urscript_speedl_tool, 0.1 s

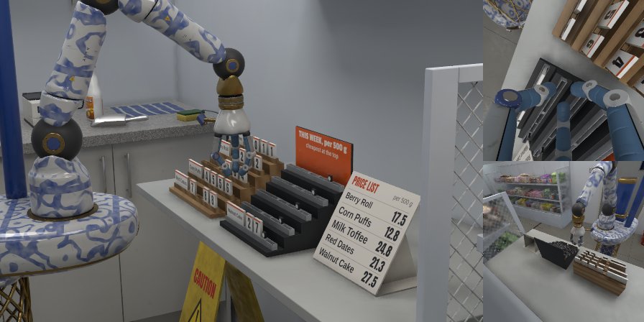R -25 437 1708, 3 100 2, 90 -4 44, 22, tips 0 -19 147, 17 9 147, -16 9 147. Base. Camera 571, -1 24 97, 100 2 0

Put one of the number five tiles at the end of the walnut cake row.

speedl(in_tool([0.225, 0.041, -0.024, -0.02, 0.01, 0.00]), a=5)
rq_move(215)
set_thumb([0.000, 0.000, 0.000])
set_index([0.000, 0.000, 0.000])
set_middle([0.000, 0.000, 0.000])
set_base([0.000, 0.000, 0.00])
